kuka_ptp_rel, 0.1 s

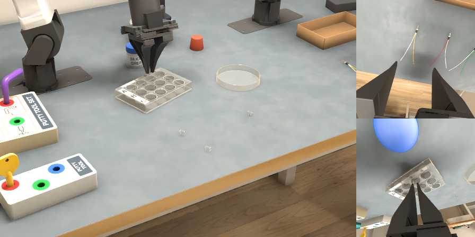R joints 58 -16 136 51 107 70, 182 -122 842, 33 -2 -94, 22 97 6, 8. L joints 1 26 75 81 90 -1, 398 295 912, -3 -1 -100, 4 100 -1, 75. Camera 1064 -676 1386, -69 49 -54, 57 82 2

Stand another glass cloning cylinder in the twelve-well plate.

R: PTP_REL {A1 0.00, A2 0.98, A3 0.00, A4 -0.26, A5 0.12, A6 0.21}
R: GRIP(6.5)
